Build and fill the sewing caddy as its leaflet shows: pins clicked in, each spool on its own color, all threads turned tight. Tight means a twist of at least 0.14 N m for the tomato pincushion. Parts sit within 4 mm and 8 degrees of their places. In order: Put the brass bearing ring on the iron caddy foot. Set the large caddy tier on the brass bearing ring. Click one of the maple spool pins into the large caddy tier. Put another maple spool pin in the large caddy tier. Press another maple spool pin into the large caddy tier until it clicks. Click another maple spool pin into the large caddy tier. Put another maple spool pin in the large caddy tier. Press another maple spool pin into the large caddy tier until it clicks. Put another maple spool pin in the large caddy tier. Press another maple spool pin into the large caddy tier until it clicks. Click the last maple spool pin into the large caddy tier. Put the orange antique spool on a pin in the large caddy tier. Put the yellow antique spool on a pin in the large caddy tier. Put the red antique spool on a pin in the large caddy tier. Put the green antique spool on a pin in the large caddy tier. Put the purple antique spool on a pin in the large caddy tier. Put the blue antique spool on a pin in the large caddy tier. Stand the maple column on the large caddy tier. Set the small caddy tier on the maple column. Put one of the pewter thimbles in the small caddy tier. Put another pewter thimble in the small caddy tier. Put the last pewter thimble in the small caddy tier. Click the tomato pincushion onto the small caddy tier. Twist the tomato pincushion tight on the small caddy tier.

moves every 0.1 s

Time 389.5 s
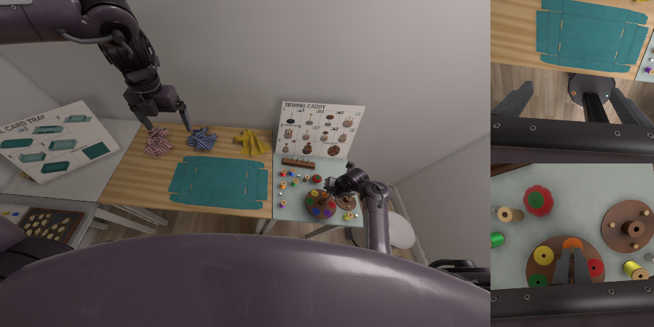C558 R600686323507598517593500464005e576621233 L442593338500600500600500495110e395509283

hold
R500505498499500500512
hold
hold
hold
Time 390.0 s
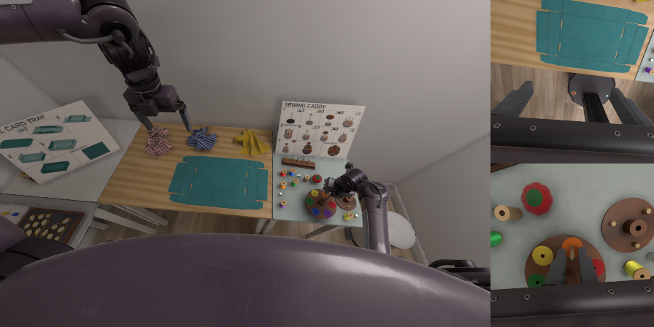C558 R600688323506598516593500464017e576621232 L442593338500600500600500495110e394509282

R500499499
hold
R499492499
R500482500
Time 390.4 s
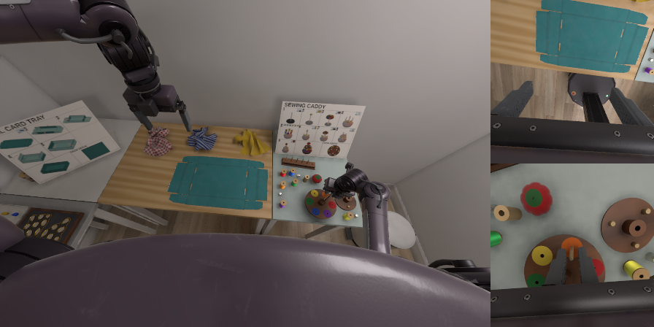C558 R600687322506598516593500464017e575621232 L442593338500600500600500495110e394509282

R499476506
R496477514500498501500
R493483526500495500500
R490493539500492500500
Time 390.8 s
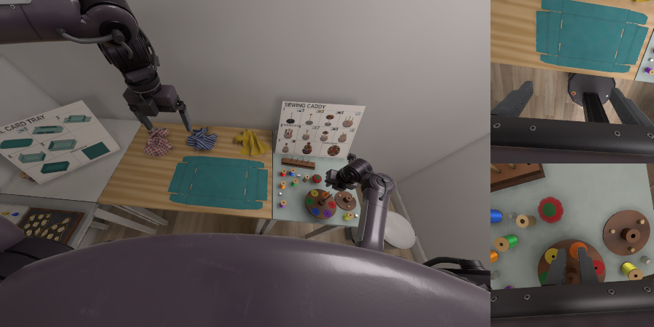C558 R598678329505598517595500468017e570622241 L442593338500600500600500495110e394509282

R488500547500490500500
R487504550500489500500
R487506550500489500500
R487507550501489500500
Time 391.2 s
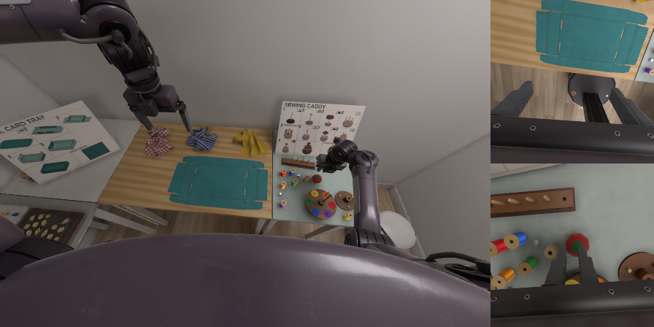C558 R593679351502599516599500484017e577616259 L442593338500600500600500495110e394509282

R488508547501490500500
R489510542501492500500
R492510532501494500500
R495510517
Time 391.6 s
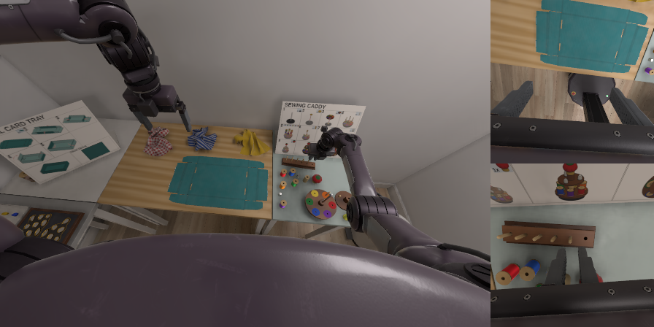C559 R588684370500599517600500496017e579605277 L442593338500600500600500495110e394509281

R498507506501499500500
R499503501
hold
hold
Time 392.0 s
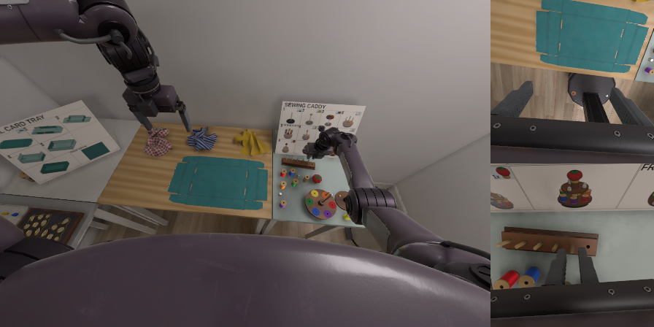C558 R588686372500598517600500497017e578603280 L442592338500600500600500495110e394509281

hold
hold
hold
R499498497
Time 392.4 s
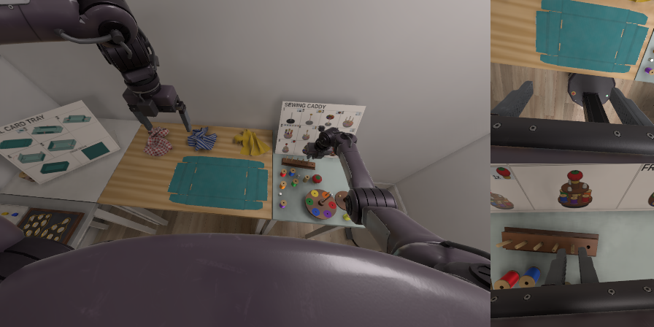C558 R588686372500598518600500497017e578603279 L442593338500600500600500495110e394509281

hold
hold
hold
hold
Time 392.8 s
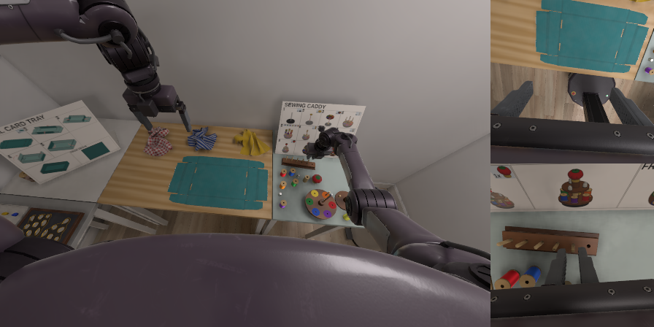C558 R588686372500598518600500497017e578604279 L442593338500600500600500495110e394509281

R500503499
R500507498
R500511498
R500513498500500499483
